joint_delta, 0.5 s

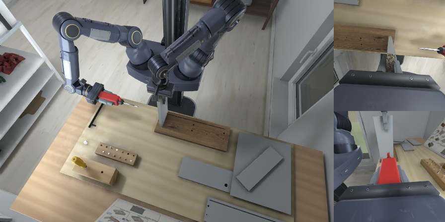R joints 17 46 -21 103 56 89 19, 401 -181 136, -1 98 -19, 100 1 2, 42. L joints -15 20 14 107 -25 66 42, 387 92 228, 0 0 -100, 0 -100 0, 15. Torso joints 559. Base. Camera 856 279 988, -48 -17 -86, -30 95 -2

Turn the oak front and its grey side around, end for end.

R500500500500500501500490 L489480503435520584503485 B500500500
